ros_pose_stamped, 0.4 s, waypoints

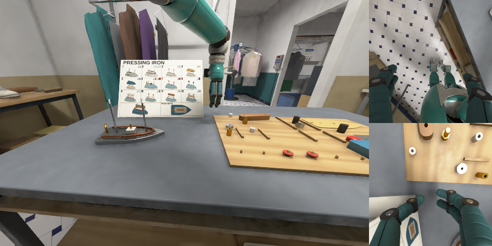R 390 -553 88, -1 1 -100, -62 78 1, 24, tips 0 -21 146, 12 19 146, -12 20 146. L 338 155 308, 0 0 -100, 0 -100 0, 126, tips 0 75 145, 12 -74 147, -12 -74 147. Base. Head -52 23. Camera 165 -73 213, 57 -72 -39, -78 -62 0
right_pose: {position: {x: 0.3904, y: -0.5526, z: 0.0884}, orientation: {x: 0.331, y: -0.944, z: -0.006, w: 0.001}}
right_gripper: {position: 0.0237}
right_thumb: {thumb_x: 0.0000, thumb_y: -0.0213, thumb_z: 0.1455}
right_index: {index_x: 0.0115, index_y: 0.0194, index_z: 0.1463}
right_middle: {middle_x: -0.0115, middle_y: 0.0197, middle_z: 0.1463}
left_pose: {position: {x: 0.3380, y: 0.1549, z: 0.3075}, orientation: {x: 1.000, y: 0.000, z: -0.001, w: 0.002}}
left_gripper: {position: 0.1261}
left_thumb: {thumb_x: 0.0000, thumb_y: 0.0751, thumb_z: 0.1454}
left_index: {index_x: 0.0115, index_y: -0.0740, index_z: 0.1466}
left_middle: {middle_x: -0.0115, middle_y: -0.0740, middle_z: 0.1466}
base: {forward: 0.0000, left: 0.0000, turn_left: 0.000}
head: {pan: -0.901, tilt: 0.401}

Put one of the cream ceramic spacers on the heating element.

right_pose: {position: {x: 0.3370, y: -0.6501, z: 0.0564}, orientation: {x: 0.318, y: -0.948, z: -0.001, w: -0.002}}
right_gripper: {position: 0.0235}
right_thumb: {thumb_x: 0.0000, thumb_y: -0.0210, thumb_z: 0.1449}
right_index: {index_x: 0.0115, index_y: 0.0197, index_z: 0.1464}
right_middle: {middle_x: -0.0115, middle_y: 0.0201, middle_z: 0.1464}
left_pose: {position: {x: 0.3380, y: 0.1550, z: 0.3075}, orientation: {x: 1.000, y: 0.000, z: -0.001, w: 0.002}}
base: {forward: 0.0000, left: 0.0001, turn_left: 0.000}
head: {pan: -0.899, tilt: 0.400}
